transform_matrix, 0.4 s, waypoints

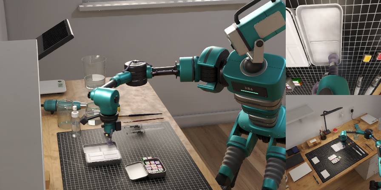R 531 -377 15, 1 1 -100, -56 -83 -2, 40. Camera 1736 526 823, -78 -49 -38, -53 85 0
matrix: 0.831 -0.557 0.012 0.531 -0.557 -0.831 0.015 -0.377 0.002 -0.019 -1.000 0.015; gripper: 0.040

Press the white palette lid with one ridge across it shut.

matrix: 0.831 -0.556 0.013 0.530 -0.556 -0.831 0.018 -0.378 0.001 -0.022 -1.000 0.002
